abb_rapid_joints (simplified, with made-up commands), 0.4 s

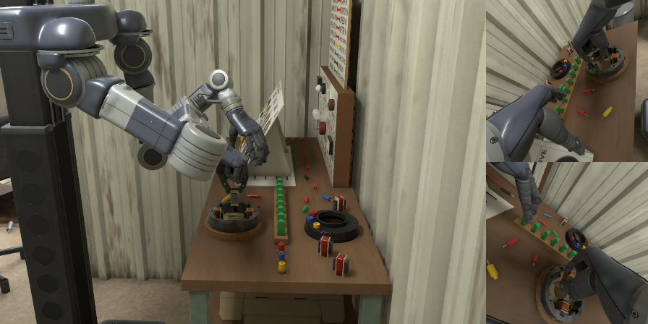R joints 14 64 -103 113 24 -98 100, 383 6 94, 3 -2 -100, 100 -1 3, 6, tips 15 33 124, 16 64 125, 7 45 62, -10 43 56, -22 42 51. L joints 19 11 -4 119 34 -106 -44, 398 186 120, 0 0 -100, -71 71 -1, 96, tips 15 12 123, 21 -106 124, 4 -106 125, -13 -107 122, -28 -104 102. Torso joints 559. Base. Camera 489 -1177 583, -6 94 -33, 100 6 -1
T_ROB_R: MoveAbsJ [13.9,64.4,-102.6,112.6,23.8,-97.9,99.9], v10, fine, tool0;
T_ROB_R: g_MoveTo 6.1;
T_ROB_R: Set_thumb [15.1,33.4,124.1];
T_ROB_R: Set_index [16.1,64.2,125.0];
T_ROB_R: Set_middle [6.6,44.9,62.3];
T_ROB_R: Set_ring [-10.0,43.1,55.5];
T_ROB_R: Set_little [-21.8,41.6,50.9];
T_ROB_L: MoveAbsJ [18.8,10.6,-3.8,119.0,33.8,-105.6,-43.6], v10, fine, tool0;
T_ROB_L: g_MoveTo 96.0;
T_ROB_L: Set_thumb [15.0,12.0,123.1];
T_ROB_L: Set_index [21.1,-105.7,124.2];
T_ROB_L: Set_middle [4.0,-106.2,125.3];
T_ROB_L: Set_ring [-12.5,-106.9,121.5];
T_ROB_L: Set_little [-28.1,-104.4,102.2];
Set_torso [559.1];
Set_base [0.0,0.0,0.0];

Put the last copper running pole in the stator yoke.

T_ROB_R: MoveAbsJ [14.3,63.2,-104.3,111.5,22.1,-96.5,100.4], v40, fine, tool0;
T_ROB_R: g_MoveTo 0.0;
T_ROB_R: Set_thumb [16.6,46.1,119.5];
T_ROB_R: Set_index [17.7,50.9,121.1];
T_ROB_R: Set_middle [6.6,44.4,62.6];
T_ROB_R: Set_ring [-10.4,42.6,55.6];
T_ROB_R: Set_little [-21.1,40.8,51.5];
Set_base [0.0,-0.1,0.0];
